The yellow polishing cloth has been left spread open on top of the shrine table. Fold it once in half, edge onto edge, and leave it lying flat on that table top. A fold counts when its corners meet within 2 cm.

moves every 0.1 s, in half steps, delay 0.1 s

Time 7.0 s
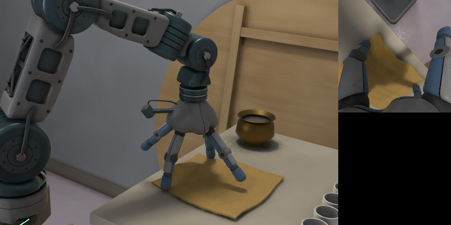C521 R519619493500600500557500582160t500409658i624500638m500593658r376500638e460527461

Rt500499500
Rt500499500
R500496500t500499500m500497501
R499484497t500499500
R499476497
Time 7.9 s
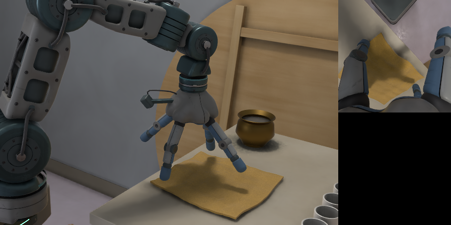C521 R519613493500600500557500582160t500407658i624500638m500593658r376500638e458526460

hold
hold
R502502501t500511500m500489500
R503504499t500513500m500488500
R505506498t500512500m500489500
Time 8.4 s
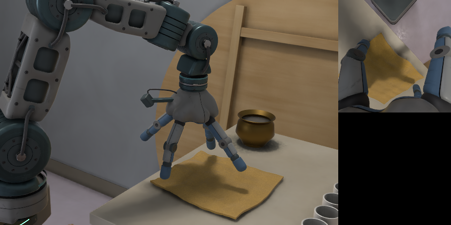C521 R519613493500600500557500582150t500416658i624500638m500586658r376500638e458526460

R505506498t500512500m500489500
R505506498t500505500m500489500
R505506498t500505500m500496500
R506508496t500503500m500496500
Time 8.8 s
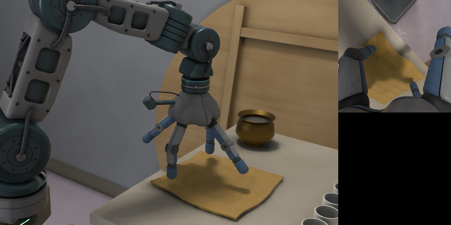C521 R520614492500600500557500582130t500426657i624500638m500575658r376500638e460526460

R506508496m500497500
R505508498t500509501i496500504m500487501r504500504
R505506498t500503500i499500500m500497500r501500500
R505506498t500499500m500501500
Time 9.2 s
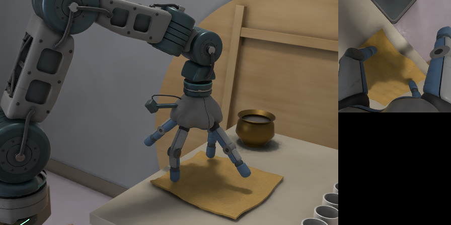C521 R522616492500600500557500582117t500432658i623500639m500568658r377500639e461527461

R505506498i502500498m500505499r498500498
Rt500497500m500503499
hold
hold
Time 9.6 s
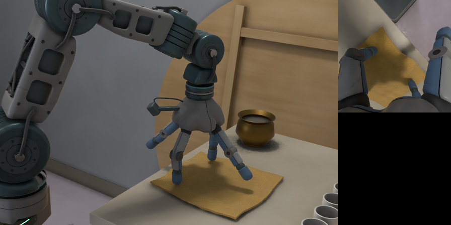C521 R522617491500600500557500582124t500429658i624500638m500571657r376500638e462527461

R501502498
R501506498
R498508499499502502500
R498510499
R500510500500500500500
